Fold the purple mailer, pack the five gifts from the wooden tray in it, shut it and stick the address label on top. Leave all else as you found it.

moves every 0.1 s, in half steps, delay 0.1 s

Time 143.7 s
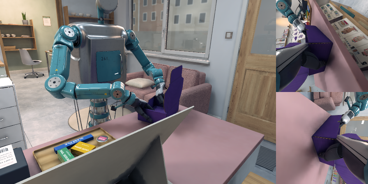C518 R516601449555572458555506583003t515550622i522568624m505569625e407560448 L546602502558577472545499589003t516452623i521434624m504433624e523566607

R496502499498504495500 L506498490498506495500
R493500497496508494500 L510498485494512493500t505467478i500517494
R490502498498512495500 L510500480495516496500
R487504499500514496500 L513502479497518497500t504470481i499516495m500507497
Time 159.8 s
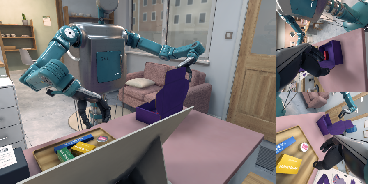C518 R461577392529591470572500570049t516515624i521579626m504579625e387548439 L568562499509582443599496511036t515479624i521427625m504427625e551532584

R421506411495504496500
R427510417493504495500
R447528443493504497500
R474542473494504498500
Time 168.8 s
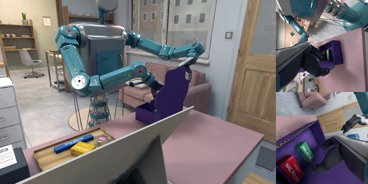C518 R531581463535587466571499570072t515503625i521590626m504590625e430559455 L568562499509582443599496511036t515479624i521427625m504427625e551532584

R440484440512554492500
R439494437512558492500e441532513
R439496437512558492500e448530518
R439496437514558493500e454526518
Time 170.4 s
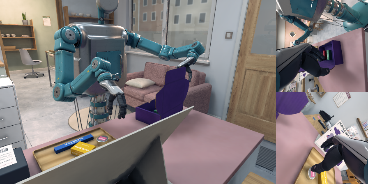C518 R474577410499597475554480418072t515503625i521590626m504590625e407574467 L568562499509582443599496511036t515479624i521427625m504427625e551532584

R434500438514558493500
R434502438512558492500
R435504440511556494500
R440510444513556494500
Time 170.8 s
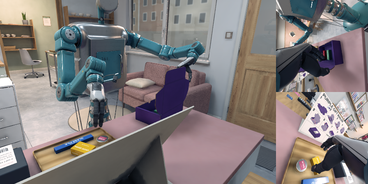C518 R461577398497599485518486403072t515503625i521590626m504590625e410573466 L568562499509582443599496511036t515479624i521427625m504427625e551532584

R450518452514558493500
R471530471512558492500
R487534489511554494500
R499522497508534497500
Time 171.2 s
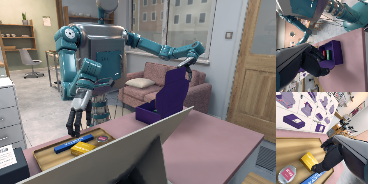C518 R451581389499600496475496403072t515503625i521590626m504590625e416570463 L568562499509582443599496511036t515479624i521427625m504427625e551532584

hold
hold
R500500500
R500504500t500498500i500501500m500502500
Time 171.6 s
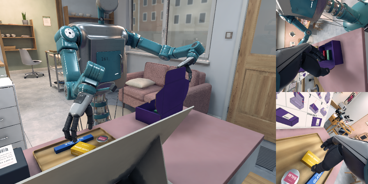C518 R451584389500600500460500408072t515503625i521590626m504590625e420569463 L568562499509582443599496511036t515479624i521427625m504427625e551532584

R501520498
R501536498i500501500
R500546500e485510511
R500546500e476508506
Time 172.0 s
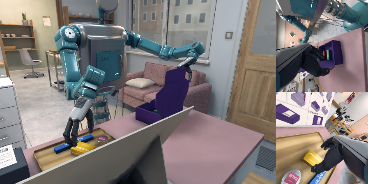C518 R451589388500600500460500408075t515502625i521591626m504592625e420570464 L568562499509582443599496511036t515479624i521427625m504427625e551532584

R498542499e472506500
R498540499e480506501
R500538500e489506506
R500534500
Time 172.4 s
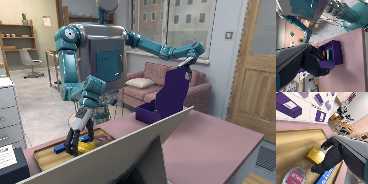C518 R451599388500600500461500408075t515501625i521591626m504592625e414572465 L568562499509582443599496511036t515479624i521427625m504427625e551532584

R500520500
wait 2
Rt500502500i500499500m500497500
Rt500504500i500497500m500495500
Rm500495500
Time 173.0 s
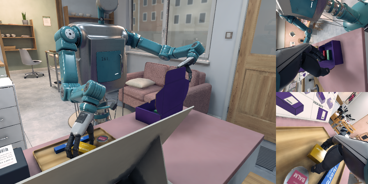C518 R451602388500600500461500408073t515502625i521591626m504590625e414572465 L568562499509582443599496511036t515479624i521427625m504427625e551532584

Rt500504500i500496500m500495500
Rt500504500i500497500m500495500
Rt500504500i500496500m500495500
Rt500504500i500496500m500495500
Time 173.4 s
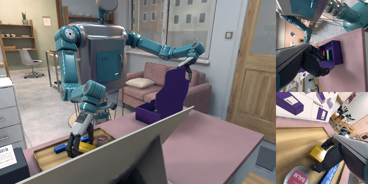C518 R451602388500600500461500408064t515506625i521587626m504585625e414572465 L568562499509582443599496511036t515479624i521427625m504427625e551532584

Rt500504500i500496500m500495500
Rt500504500i500496500m500495500
Rt500504500i500495500m500495500
Rt500504500m500495500
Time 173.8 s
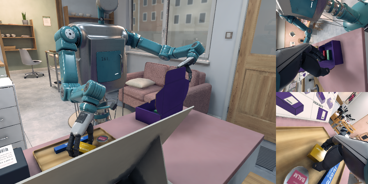C518 R451602388500600500461500408053t515512625i521582626m504578625e414572465 L568562499509582443599496511036t515479624i521427625m504427625e551532584

Rt500504500i500495500m500495500
Rt500499500i500495500m500500499
Ri500494500
Ri500494500
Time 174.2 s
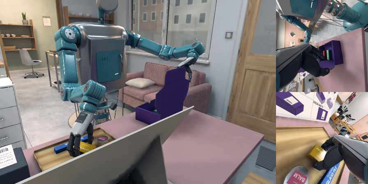C518 R451602388500600500461500408048t515513625i521576626m504576626e414572465 L568562499509582443599496511036t515479624i521427625m504427625e551532584

Rt500506499i500497499m500498500
Rt501516498i500494498m500495499
Rt501523496i499489497m500493499
Rt502522496i499487497
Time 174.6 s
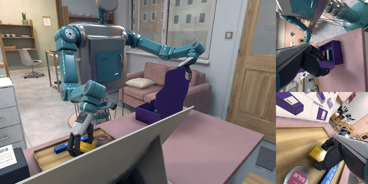C518 R451602388500600500461500408046t515514624i521574625m504575625e414572465 L568562499509582443599496511036t515479624i521427625m504427625e551532584

Rt501522496i499485497m500492498
hold
hold
R500470500500502500500
R499436502
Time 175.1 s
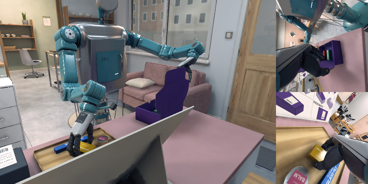C518 R450599388500600500460500408044t515515624i521574625m504575625e415572465 L568562499509582443599496511036t515479624i521427625m504427625e551532584

R501408503500492500500
R507400509500482500500
R534424535500474500500
R564458566500468500500
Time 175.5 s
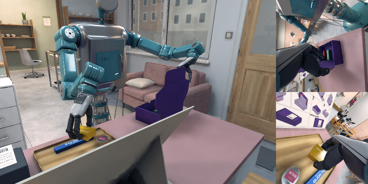C518 R453581392500600499471500404044t515515624i521574625m504575625e417569462 L568562499509582443599496511036t515479624i521427625m504427625e551532584

R581482584500466500500e520510525
R583492589501468503500e521510528
R583498589502468501500e526508532
R585500590500466500500e527506534
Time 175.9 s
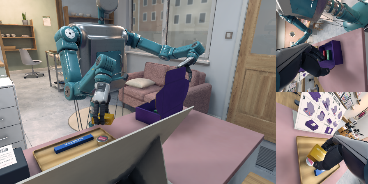C518 R471578410500600499495499400044t515515624i521574625m504575625e421571468 L568562499509582443599496511036t515479624i521427625m504427625e551532584

R585500590500466500500e530504533
R585498590503468499500e533502530
R586498588503468499500
R583498589500466500500
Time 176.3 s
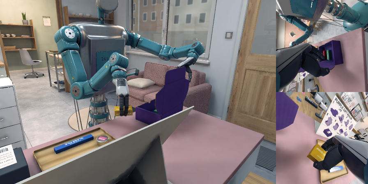C518 R489578430500600499520499402044t515515624i521574625m504575625e428572475 L568562499509582443599496511036t515479624i521427625m504427625e551532584

R583498589500466500500e532494521
R583498589501468498500e532488506
R585500590503468499500e531482493
R585502590502466501500e533476483
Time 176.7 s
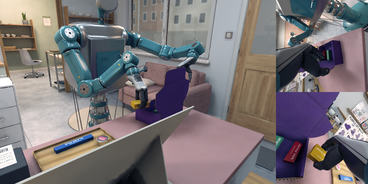C518 R505578447500600499541499409044t515515624i521574625m504575625e434570477 L568562499509582443599496511036t515479624i521427625m504427625e551532584

R583502589502466501500e536468475
R583504589501466498500e541464478
R583504589501468498500e546456477
R581506588503468499500e552448477
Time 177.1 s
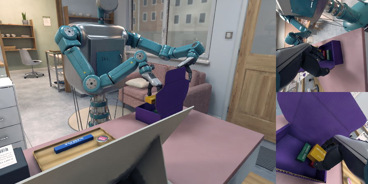C518 R526579469499600498564499423044t515515624i521574625m504575625e445561472 L568562499509582443599496511036t515479624i521427625m504427625e551532584

R571518575503472499500e545450479
R555536556503478499500e532460485
R531558530503488499500e513476484
R514574508e498490482
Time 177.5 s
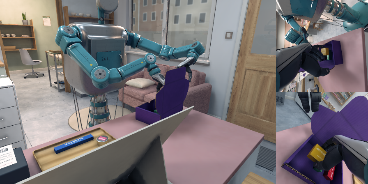C518 R537587482499600499576500435044t515515624i521574625m504575625e453552469 L568562499509582443599496511036t515479624i521427625m504427625e551532584

R503572497e493498486
R502558494e491504494
R501544498
R501536498
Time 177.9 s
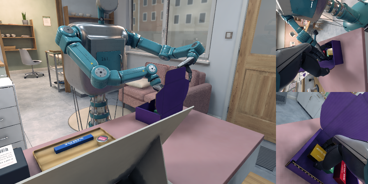C518 R538600481499600499576500435044t515515624i521574625m504575625e452553468 L568562499509582443599496511036t515479624i521427625m504427625e551532584

R500520500
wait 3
Rt501511499i500493499m500496499
Rt501500500i500499500m500499500
Rt500499500i500501500m500501500
Rt500499500i500502500m500502500
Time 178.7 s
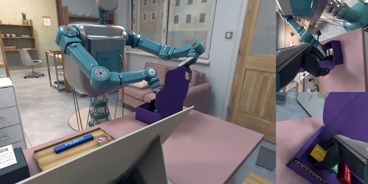C518 R538602481500600500576500435048t515513624i521576625m503576625e451554469 L568562499509582443599496511036t515479624i521427625m504427625e551532584

Rt500499500i500502500m500502500
Rt500498500i500503500m500503500
Rt500494500i500509500m500508500
Rt500496500i500511500
Rt500498500i500510499
Ri500506499m501502500
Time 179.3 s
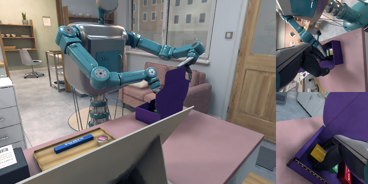C518 R538602481500600500576500435060t515508624i521584625m503583625e451554469 L568562499509582443599496511036t515479624i521427625m504427625e551532584

R500486500i501500500
R500462500i500497501
R497438501
R494420504
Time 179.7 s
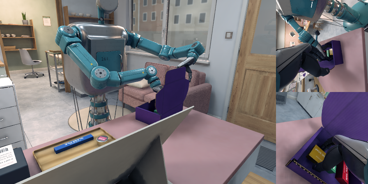C518 R538597481500600499576500435062t515508624i521587625m504585625e452552467 L568562499509582443599496511036t515479624i521427625m504427625e551532584

R481414495i500499500
R459420473e483480455
R440442446500502500500e460488437
R424470425
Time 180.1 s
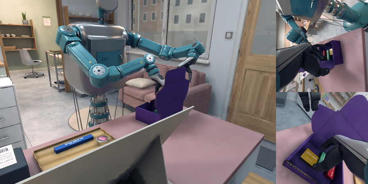C518 R532580478501600499576499435062t515508624i521585626m504585625e448549458 L568562499509582443599496511036t515479624i521427625m504427625e551532584

R418490414501504503500
R415494410
R415494410499504502500
R414496412500504500500e403490447
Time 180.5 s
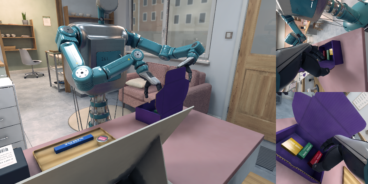C518 R517577462500600500574500433062t515508624i521585626m504585625e434550448 L568562499509582443599496511036t515479624i521427625m504427625e551532584

R411498415500504500500e397484451
R408498418499504502500e393482460
R406500422499504502500e390478467
R405502426500504500500e386470474
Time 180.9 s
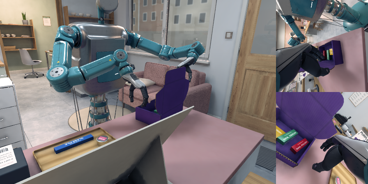C518 R495576441500600499572499431062t515508624i521585626m504585625e406546436 L568562499509582443599496511036t515479624i521427625m504427625e551532584

R402502427502504501500e383462482
R402502427502504501500e383450490
R401502429499504502500e387438496
R401502429499504502500
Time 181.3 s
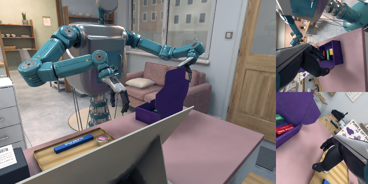C518 R474576426500600500570500429062t515508624i521585626m504585625e381536433 L568562499509582443599496511036t515479624i521427625m504427625e551531584

R401502429500504500500
R402502427500504500500
R403504429500504500500
R405506430500504500500
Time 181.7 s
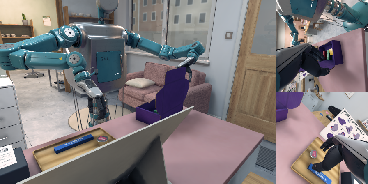C518 R455577412500600500569500427062t515508624i521585626m504585625e365522435 L568562499509582443599496511036t515479624i521427625m504427625e551532584

R423518444500504500500
R455536467500504500500
R482538486
R495522496
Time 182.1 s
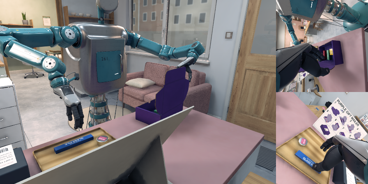C518 R439581400500600500567500425062t515508624i521585626m504585625e357508438 L568562499509582443599496511036t515479624i521427625m504427625e551532584

hold
hold
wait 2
Rt500503500i500498500m500498500
Rt500509500i500492500m500492500
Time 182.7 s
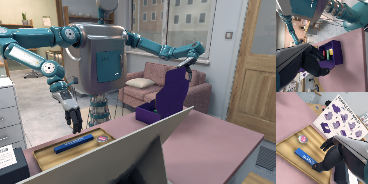C518 R439584400500600500566500425062t515508624i521585626m504585625e357509438 L568562499509582443599496511036t515479624i521427625m504427625e551532584

Rt500502500i500499500m500499500
Rt500509500i500495500m500498500
Rt500503500i500496500m500497500
Rt500504500
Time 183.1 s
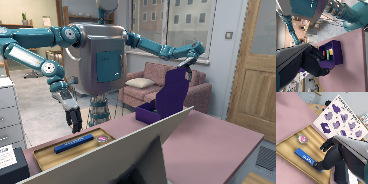C518 R439584400500600500566500425047t515517624i521579626m504580625e357509438 L568562499509582443599496511036t515479624i521427625m504427625e551532584

Rt500502500i500496500m500495500
Rm499500500
Rt501510499i500492499m500497500
Rt500501500i500498500m500499500
